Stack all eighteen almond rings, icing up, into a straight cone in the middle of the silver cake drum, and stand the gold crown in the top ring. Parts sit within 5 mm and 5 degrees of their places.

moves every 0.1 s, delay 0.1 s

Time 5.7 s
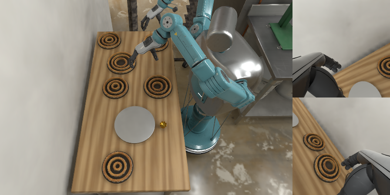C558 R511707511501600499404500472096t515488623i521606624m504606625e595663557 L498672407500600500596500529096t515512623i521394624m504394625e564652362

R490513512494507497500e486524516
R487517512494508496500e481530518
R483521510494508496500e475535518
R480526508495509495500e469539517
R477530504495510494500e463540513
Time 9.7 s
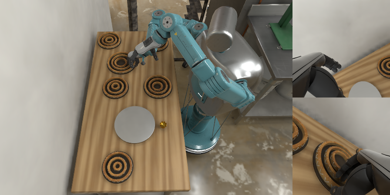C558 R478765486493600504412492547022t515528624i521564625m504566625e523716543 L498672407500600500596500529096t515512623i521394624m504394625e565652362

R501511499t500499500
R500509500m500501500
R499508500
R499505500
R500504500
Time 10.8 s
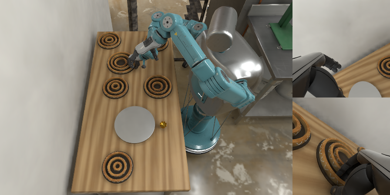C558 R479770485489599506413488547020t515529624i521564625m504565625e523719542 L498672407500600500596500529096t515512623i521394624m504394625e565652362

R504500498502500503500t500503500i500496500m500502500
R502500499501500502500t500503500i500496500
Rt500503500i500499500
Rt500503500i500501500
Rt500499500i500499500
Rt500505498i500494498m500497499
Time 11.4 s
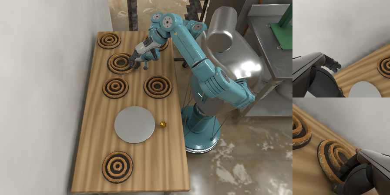C558 R480770485485599507413484547014t515534624i521561626m504565625e522720541 L498672407500600500596500529096t515512623i521394624m504394625e565652362

Rt501511496i500490497m500496498
Rt501507498i500494498m500497499
R500499500501500501500
R501495499502500503500
R501489499503500506500
R501485499504500508500t501507498i499494498
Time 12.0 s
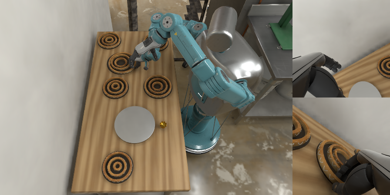C558 R480769485483598509414480547010t515536624i522559625m504562624e522720540 L498672407500600500596500529096t515512623i521394624m504394625e565652362

R501483499504499508500m500499500
R502484494503497506500t501509497i499492497m500498499
R504486487502495504500t501509497i499491497m500497499
R507491473501491502500t501511497i499489497e489498484
R510495461501486500500t501512496i500487496m500496499e486499478
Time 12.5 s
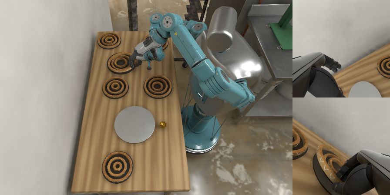C558 R481761481472595513414469541010t515537623i521560625m504563624e520719538 L498672407500600500596500529096t515512623i521394624m504394625e565652362

R512498453501482500500t501514495i500486495m500496498e485502473
R513500449500481500500e486504470
R513501447500481500500e486503468
R513502446500480500500i499488495
R514502447500480500500
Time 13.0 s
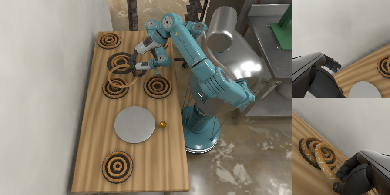C558 R487761455469595504406469511009t515537623i522559626m504563624e512720524 L498672407500600500596500529096t515512623i521394624m504394625e565652362

R514501447499480500500e492502469
R513501447499480500500e493499469
R513501447500480500500e494499469
R513501447500481500500e495500470
R513501447499481500500e497500470
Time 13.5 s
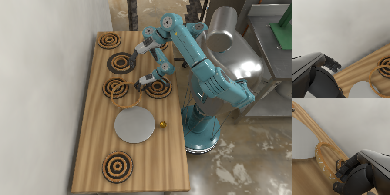C558 R494762427470595494407469478009t514537623i522559625m504563624e508721507 L498672407500600500596500529096t515512623i521394624m504394625e565652362

R513501447499480500500t503513495m500495498e499499471
R512501448500480500500e500498472
R512502450500481500500e501499473
R511503455499483500500e501500476
R508504466499487500500e501501484
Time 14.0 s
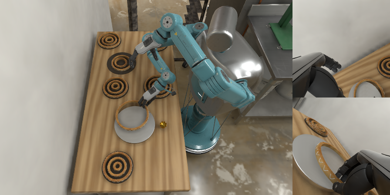C558 R500763399474595485420470447009t515537623i522559625m504562624e507720491 L498672407500600500596500529096t515512623i521394624m504394625e565652362

R504505478499492500500e502502489
R502504490499496500500
hold
hold
hold
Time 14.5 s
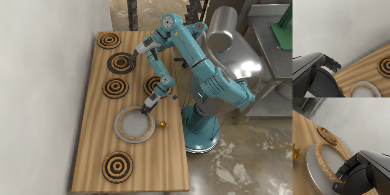C558 R502764391476595481426470439009t515537623i522559625m504562624e508721485 L498672407500600500596500529096t515512623i521394624m504394625e565652362

hold
R499501501499500503500
R499503503499500505500
R499505503500500504500
R499505502503500501500
R499504500506500496500
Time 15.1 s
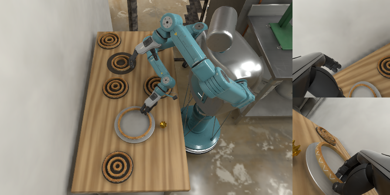C558 R502766392472594481428466440009t515537623i522559625m504562624e508722486 L498672407500600500596500529096t515512623i521394624m504394625e565652362

R498502498508500492500
R498501498510500490500
R498501498510500489500
R499501498510500489500
R498500498509500490500e500490490
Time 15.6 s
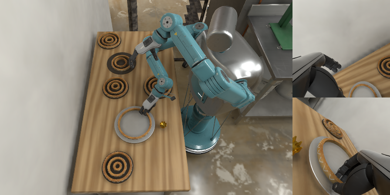C558 R501767392485599495425485436008t515536623i522558625m504561623e508719482 L498672407500600500596500529096t515512623i521394624m504394625e565652362

R498500498507500492500
R498501499506500493500
hold
hold
hold
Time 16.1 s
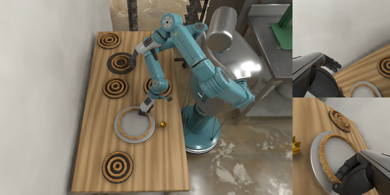C558 R501768392498600507424503435008t515536623i522557624m504560623e508716477 L498672407500600500596500529096t515512623i521394624m504394625e565652362

R500500500t501508498i499495498m500499500
Rt500499500i500499500m500499500
R500499500i500501500m500501500
R500497500t500499500i500502500m500502500
R500489500t500499500i500503500m500503500
R500482502t500498500i500503500m500504500
R497478511500498500500t500496500i500505500m500503501
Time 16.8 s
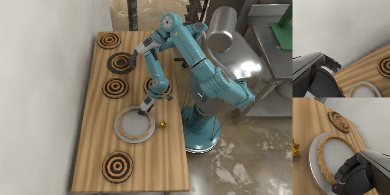C558 R501765392498600507424503435012t515534624i521560625m504562623e508715477 L498672407500600500596500529096t515512623i521394624m504394625e564652362

R494477523500497500500t500495500i500505500
R491480538499496500500i500504501m500501502e493487541
R489483549499495500500e494489555
R490486555499494499500m500501501e499493561
R491490556499494499500e504496563
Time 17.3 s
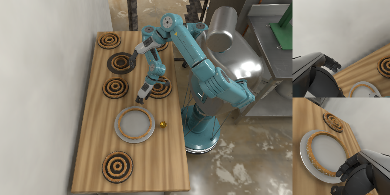C558 R497754409498600505428502430022t515529624i521565625m504565625e505709494 L498672407500600500596500529096t515512623i521394624m504394625e565652362

R492492557499494500500
R494494558499494500500t500499501
R496495558499494499500
R497496558499494499500
R499497558499494500500
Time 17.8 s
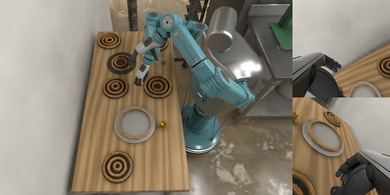C558 R494751439497600502437500423023t515527625i521565626m504566625e512708527 L498672407500600500596500529096t515512623i521394624m504394625e565652362

R500498558499494500500
R502499558500494499500
R503499558500494499500
R504500558499494500500
R505500558499494500500
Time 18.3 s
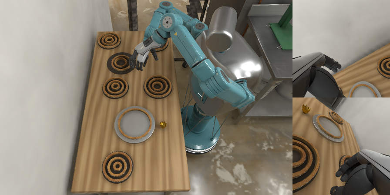C558 R495750469497600500445498416023t515527625i521565626m504566625e534707555 L498672407500600500596500529096t515512623i521394624m504394625e564652362

R507501558499494500500
R508501557499494500500
R510502557499495500500
R511502557500495499500e547496513
R512503557500494499500e541501508
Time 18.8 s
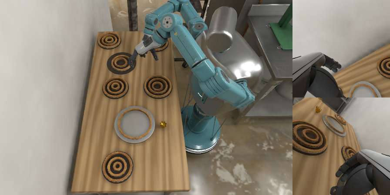C558 R500750499497600497454496411023t515527625i521565626m504566625e562703569 L498672407500600500596500529096t515512623i521394624m504394625e564652362

R512503556499494500500
R514504556499494500500
R516505556500494500500
R516506555500494500500
R517506555499495499500
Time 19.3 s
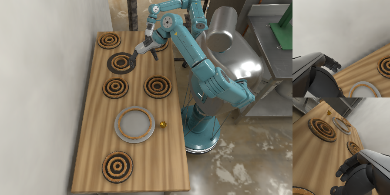C558 R507752528497600495463494407023t515527625i521565626m504566625e582703571 L498672407500600500596500529096t515512623i521394624m504394625e565652362

R518507555499495499500
R519508555500495500500
R519510554500494500500
R519512553500495499500e501506500
R519515550500495499500
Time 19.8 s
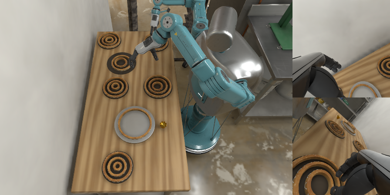C558 R517756556497600491472491405023t515527625i521565626m504566625e590704571 L498672407500600500596500529096t515512623i521394624m504394625e565652362

R518517545500496500500
R513518532501497499500
R507517519501498499500
R502511508
hold
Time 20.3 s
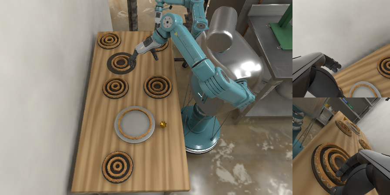C558 R524764573498600490477490403023t515527625i521565626m504566625e588707571 L498672407500600500596500529096t515512623i521394624m504394625e565652362

hold
hold
R500500500
R501503499501499500500
R502508499
R502510499
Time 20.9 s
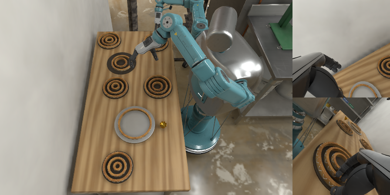C558 R525765574498600491477491403023t515527625i521565626m504566625e588707571 L498672407500600500596500529096t515512623i521394624m504394625e565652362

R500509499
R500508499
R500508499
R500506500
Rm500502501
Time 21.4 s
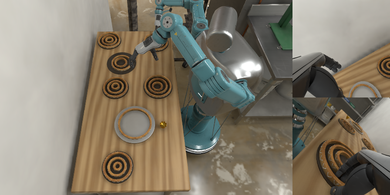C558 R525769573498600492477491403022t515527625i521565626m504564624e588707571 L498672407500600500596500529096t515512623i521394624m504394625e565652362

R500502500501500500500m500502501
hold
hold
R500502502498500500500t501504500i500497500m500499501
R501502504496500501500t501506500i500494500m500496501
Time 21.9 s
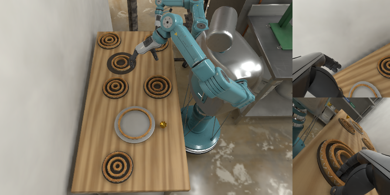C558 R525770573498600492477491403023t515527625i521565626m504565625e588708571 L498672407500600500596500529096t515512623i521394624m504394625e564652362

R501502505495500501500t500506500m500495500
R501502504496500500500t500506500i500499500m500494500
R500502503t500506500m500494500
R500502501499500500500t500506500m500499500
Rt500502499i500498500m500498499
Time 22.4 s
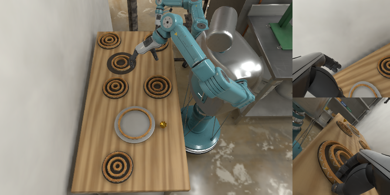C558 R525770575497599485477485404011t515535625i522561626m504560626e586709571 L498672407500600500596500529096t515512623i521394624m504394625e565652362

Rt501508497i499493498m500496498
Rt501514495i499489497m500493497
Rt502519493i499488496m500491496
Rt502518493i499490496
R500500500t502518493
R500496501497500501500
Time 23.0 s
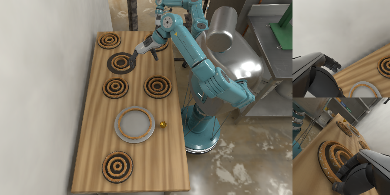C558 R525770575496599485478484404007t515537624i521558625m504559626e586709571 L498672407500600500596500529096t515512623i521394624m504394625e565652362

R500490501494500501500i500490496
R500485501491500502500
R500483501491500502500
R499484496493500501500
R498486488496500501500
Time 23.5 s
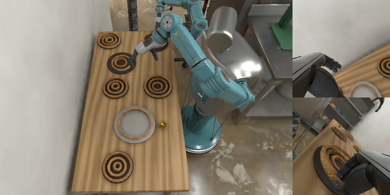C558 R525765575494596474478474406007t516538624i521559625m503559626e585710571 L498672407500600500596500529096t515512623i521394624m504394625e565652362

R496490474
R493493462
R490496452
R489498446499500500500
R489499443t500516494i499488495m501491496
